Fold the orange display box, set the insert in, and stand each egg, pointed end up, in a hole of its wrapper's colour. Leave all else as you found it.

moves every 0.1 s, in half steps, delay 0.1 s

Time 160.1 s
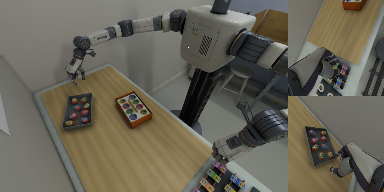C546 R402637414500600500444500417026t515519625i515575626m506544574r490541566l478539560e471587494 L581639305531595504595469510018t515470624i521437626m504437625r487436622l472434609e668571318

hold
hold
B500499504
B501495516
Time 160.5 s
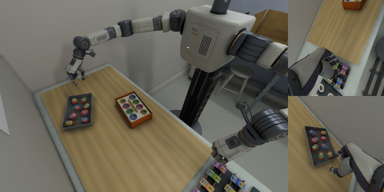C546 R402637414500600500444500417026t515519625i515575626m506544574r490541566l478539560e471587494 L581639305531595503594469510018t515470624i521437626m504437625r487436622l472434609e668571318

B501489532
B501483548
B501478561
B500476568
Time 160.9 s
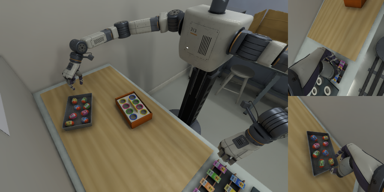C546 R402637400500600500451500413026t515519625i515575626m506544574r490541566l478539560e464587486 L590639306531595506593469518018t515470624i521437626m504437625r487436622l472434609e676571327

B499476569
B498478566
B497480560
B496484547
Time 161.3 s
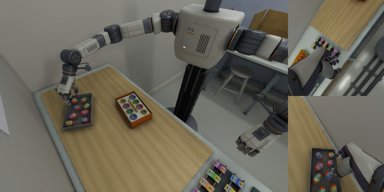C546 R408637370500600500469500405026t515519625i515575626m506544574r490541566l478539560e453587466 L611639315529595512588469536018t515470624i521437626m504437625r487436622l472434609e691571352

B497490531
B499496514
hold
hold
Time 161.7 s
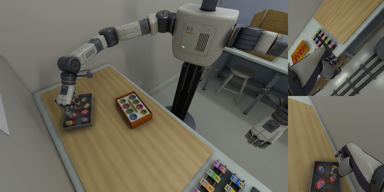C546 R415637356500600500479500402026t515519625i515575626m506544574r490541566l478539560e449587455 L622639322527595514584469545018t515470624i521437626m504437625r487436622l472434609e698571367

hold
hold
hold
hold
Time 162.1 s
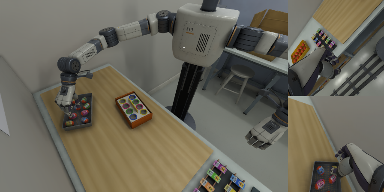C546 R415637356500600500479500402026t515519625i515575626m506544574r490541566l478539560e449587456 L621639322528595515584469545018t515470624i521437626m504437625r487436622l472434609e698571366

hold
R480512535490520495500
R460522572479542489500
R450530597475554485500
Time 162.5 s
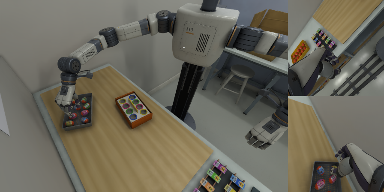C546 R414638358501600498475498403026t515519625i515575626m506544574r490541566l478539560e448587459 L622639321528595515584469545018t515470624i521437626m504437625r487436622l472434609e698571366

R451528595473552486500
R453530589475552485500
R453530587475552485500
R455530589475552485500
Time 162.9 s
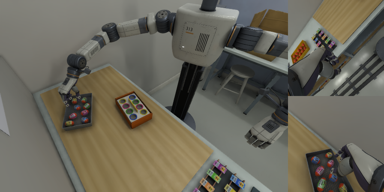C546 R403644377507597478440486421026t515518625i515575626m506544574r490541566l478539560e448589481 L621639322528595515584469545018t515470624i521437626m504437625r487436622l472434609e698571366

R455530591475552487500
R459528583477548487500
R464524568479542489500
R475516548485530491500
